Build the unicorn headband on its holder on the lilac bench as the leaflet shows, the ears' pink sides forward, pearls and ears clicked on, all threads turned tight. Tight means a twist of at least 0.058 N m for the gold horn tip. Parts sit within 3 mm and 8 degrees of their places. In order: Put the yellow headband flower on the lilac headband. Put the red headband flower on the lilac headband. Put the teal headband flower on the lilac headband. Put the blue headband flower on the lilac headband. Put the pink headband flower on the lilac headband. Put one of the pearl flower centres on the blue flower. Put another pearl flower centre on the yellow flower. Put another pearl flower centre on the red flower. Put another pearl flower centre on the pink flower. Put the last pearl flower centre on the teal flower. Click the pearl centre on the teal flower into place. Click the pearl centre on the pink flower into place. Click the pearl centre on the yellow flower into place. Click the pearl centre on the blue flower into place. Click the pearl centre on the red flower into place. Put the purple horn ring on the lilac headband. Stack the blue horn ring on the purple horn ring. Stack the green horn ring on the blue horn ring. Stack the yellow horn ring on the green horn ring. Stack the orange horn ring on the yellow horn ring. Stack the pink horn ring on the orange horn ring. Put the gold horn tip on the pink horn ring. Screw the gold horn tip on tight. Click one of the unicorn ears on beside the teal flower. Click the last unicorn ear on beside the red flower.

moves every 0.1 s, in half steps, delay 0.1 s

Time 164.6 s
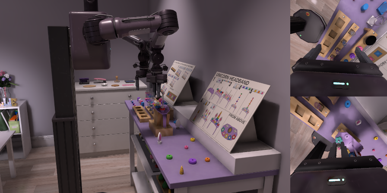C513 R512583594500600500584500446013e519484527 L494586667500600499575501567110e438486705

R499500499
R497502497
R499512496
R500524497
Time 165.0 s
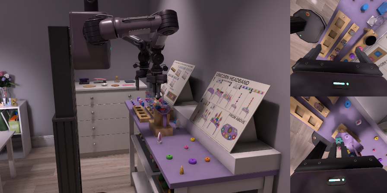C513 R512583594500600500584500445013e519484527 L494586667500600499575501567110e438486705

R499524499
R499518499
R499514499
R497514497
